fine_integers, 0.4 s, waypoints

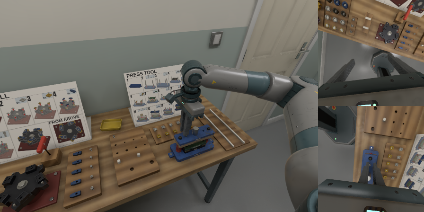R 487 -304 962, 0 0 -100, 100 -3 0, 14. L 390 401 1126, 0 0 -100, 41 -91 0, 128. Base. Camera 133 -35 1421, 73 -31 -61, -39 -92 0
48654,-30409,96190,-22562,-21860,17,1449,39042,40113,112564,-30700,-6574,55,12800,0,0,0

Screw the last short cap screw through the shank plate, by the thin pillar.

53295,-23648,96676,-13056,-28542,100,1843,39144,40192,112506,-30704,-6573,60,12800,-9,-6,3
